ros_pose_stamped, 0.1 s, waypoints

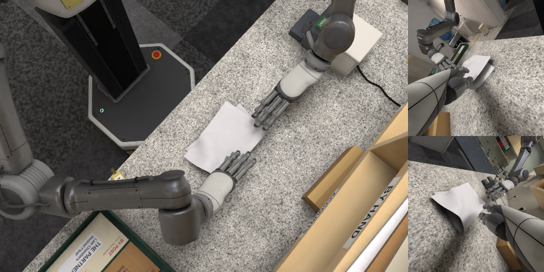R 620 -159 59, 29 8 -95, -17 99 3, 40, tips 30 105 101, 29 155 104, 5 166 110, -19 156 105. L 594 146 59, 25 -9 -96, 24 97 -3, 39, tips 30 -105 101, 29 -155 105, 5 -166 110, -19 -156 105. Camera 623 -233 953, -15 17 -97, 75 66 -1
right_pose: {position: {x: 0.6196, y: -0.1589, z: 0.0594}, orientation: {x: -0.081, y: 0.985, z: 0.030, w: 0.151}}
right_gripper: {position: 0.0395}
right_thumb: {thumb_x: 0.0304, thumb_y: 0.1045, thumb_z: 0.1013}
right_index: {index_x: 0.0286, index_y: 0.1547, index_z: 0.1041}
right_middle: {middle_x: 0.0049, middle_y: 0.1659, middle_z: 0.1103}
right_ring: {ring_x: -0.0190, ring_y: 0.1562, ring_z: 0.1048}
left_pose: {position: {x: 0.5944, y: 0.1461, z: 0.0588}, orientation: {x: 0.119, y: 0.984, z: -0.031, w: 0.130}}
left_gripper: {position: 0.0394}
left_thumb: {thumb_x: 0.0304, thumb_y: -0.1047, thumb_z: 0.1011}
left_index: {index_x: 0.0290, index_y: -0.1547, index_z: 0.1045}
left_middle: {middle_x: 0.0052, middle_y: -0.1658, middle_z: 0.1103}
left_ring: {ring_x: -0.0188, ring_y: -0.1565, ring_z: 0.1051}

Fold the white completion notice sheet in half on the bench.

right_pose: {position: {x: 0.6182, y: -0.1622, z: 0.0563}, orientation: {x: -0.089, y: 0.984, z: 0.031, w: 0.150}}
right_gripper: {position: 0.0403}
right_thumb: {thumb_x: 0.0308, thumb_y: 0.1043, thumb_z: 0.1018}
right_index: {index_x: 0.0286, index_y: 0.1545, index_z: 0.1042}
right_middle: {middle_x: 0.0050, middle_y: 0.1660, middle_z: 0.1103}
left_pose: {position: {x: 0.5477, y: 0.1682, z: 0.0606}, orientation: {x: 0.052, y: 0.989, z: -0.007, w: 0.137}}
left_gripper: {position: 0.0401}
left_thumb: {thumb_x: 0.0302, thumb_y: -0.1052, thumb_z: 0.1006}
left_index: {index_x: 0.0295, index_y: -0.1545, index_z: 0.1053}
left_middle: {middle_x: 0.0048, middle_y: -0.1650, middle_z: 0.1105}
left_ring: {ring_x: -0.0192, ring_y: -0.1561, ring_z: 0.1054}
